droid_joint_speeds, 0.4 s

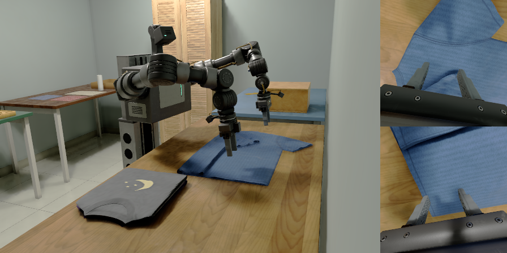R joints 109 27 -113 96 -70 9 -33, 582 -220 96, 13 2 -99, -19 98 0, 60. L joints 114 30 -118 104 -69 9 -7, 555 246 105, 13 3 -99, 19 -98 0, 60. Torso joints 622. Base. Camera 1123 -1311 527, -54 80 -26, 83 55 -4

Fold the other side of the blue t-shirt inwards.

[-0.09, -0.12, -0.06, -0.57, 0.13, 0.04, -0.40, 0.56, -0.14, -0.17, -0.07, -0.67, 0.13, -0.08, -0.44, 0.56, 0.000, 0.000, 0.000, 0.000]
